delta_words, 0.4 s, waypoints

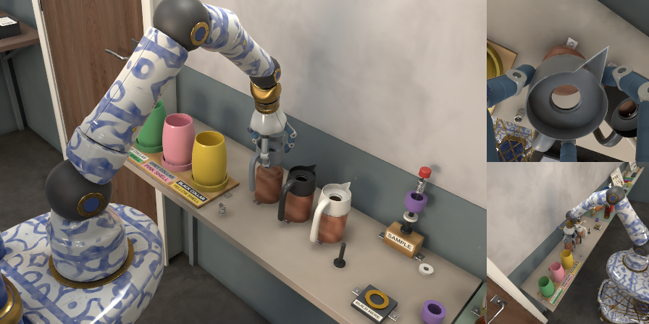R 106 701 1060, 14 98 15, 71 0 -70, 71, tips 0 -45 146, 36 21 146, -38 23 146. Base. Camera 853, 3 57 82, 100 -5 0

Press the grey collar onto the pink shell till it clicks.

R left 2 up 8 tipaway 0 close 15t500523494i473484490m528482490
